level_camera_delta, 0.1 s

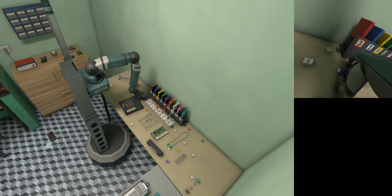R -22 1251 1175, -2 98 21, 100 0 10, 4, tips 18 29 107, 18 64 108, 6 33 87. Base. Camera 1249, 1 73 69, 100 -1 0

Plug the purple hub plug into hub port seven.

R499502500500500500501t500500500i500500500m500503507 B500500500
